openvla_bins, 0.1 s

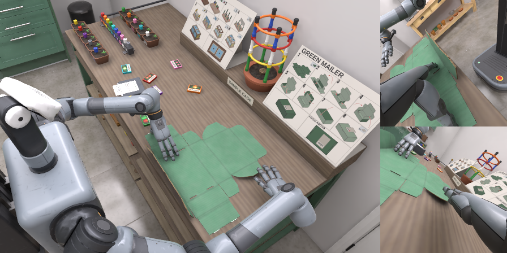R 295 260 1099, -7 45 89, -15 -88 44, 28, tips 59 103 74, 33 142 96, 6 152 101, -22 144 97. L -138 75 1279, -8 56 83, -52 -73 45, 96, tips 16 18 120, 33 -143 96, 6 -156 98, -22 -144 97. Base. Camera 1819, 2 -66 -75

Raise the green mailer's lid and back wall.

126 140 131 128 128 128 75 130 127 128 128 128 128 128 128 128 128 128 128 128 128 128 128 128 128 255 128 128 128 128 128 128 128 128 128 128 128 128 128 128 128
